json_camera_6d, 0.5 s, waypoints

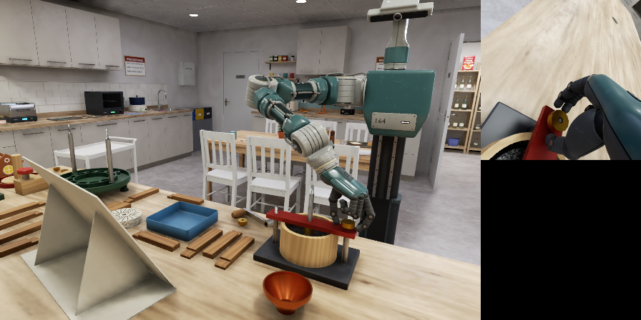R 262 151 730, -2 98 20, 84 12 -53, 39, tips 14 20 124, 24 74 125, 7 74 125, -10 40 65, -21 39 58. Base. Camera 447, 1 -97 -24
{"arm": {"position": [0.262, 0.151, 0.730], "rotation": [0.547, -0.154, 0.823, 0.837, 0.122, -0.533], "gripper": 0.039, "thumb": [0.014, 0.020, 0.124], "index": [0.024, 0.074, 0.125], "middle": [0.007, 0.074, 0.125], "ring": [-0.010, 0.040, 0.065], "little": [-0.021, 0.039, 0.058]}, "base": [0.000, 0.000, 0.000]}

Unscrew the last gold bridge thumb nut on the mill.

{"arm": {"position": [0.260, 0.153, 0.730], "rotation": [0.835, -0.077, 0.545, 0.549, 0.196, -0.813], "gripper": 0.039, "thumb": [0.014, 0.019, 0.124], "index": [0.024, 0.074, 0.125], "middle": [0.007, 0.074, 0.125], "ring": [-0.010, 0.040, 0.065], "little": [-0.021, 0.039, 0.059]}, "base": [0.000, 0.000, -0.001]}
